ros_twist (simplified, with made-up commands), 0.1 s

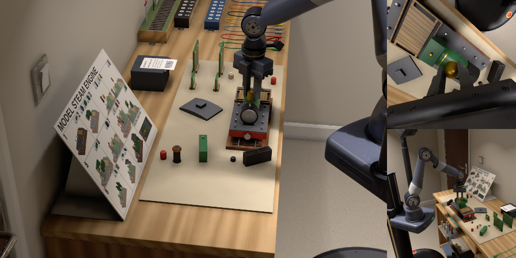R 352 292 983, 0 0 -100, -97 -22 0, 25. Base. Camera -940 1310 1904, 71 -45 -54, -54 -84 0

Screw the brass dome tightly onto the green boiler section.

twist: {linear: {x: 0.000, y: 0.000, z: 0.000}, angular: {x: 0.00, y: 0.00, z: -0.79}}
gripper: {position: 0.000}
cmd_vel: {linear: {x: 0.000, y: 0.000}, angular: {z: 0.00}}
